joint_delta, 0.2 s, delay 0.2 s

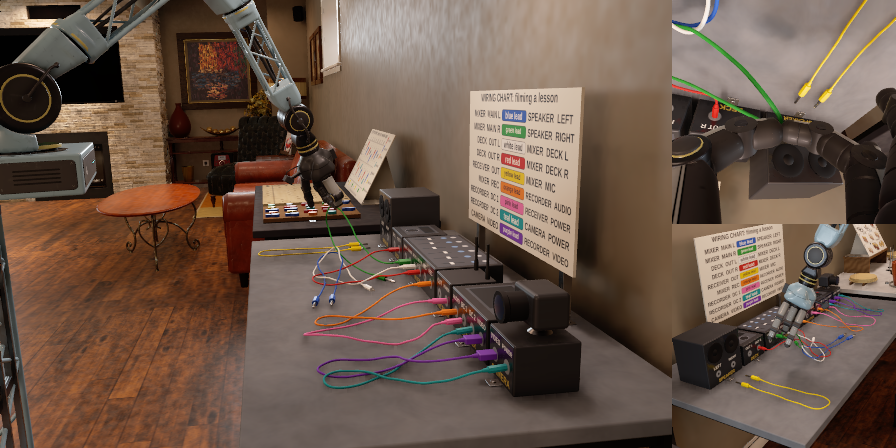R joints -20 47 0 103 20 4 -99, 790 277 166, 40 18 -90, -18 98 12, 0, tips 0 -12 159, 30 94 176, 0 6 162, -30 94 177. Torso joints 642. Camera 285 -1398 469, 29 94 -20, 95 -30 -3

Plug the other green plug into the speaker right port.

R472544479435501523519500t500510494i500500501m500483489r500499500
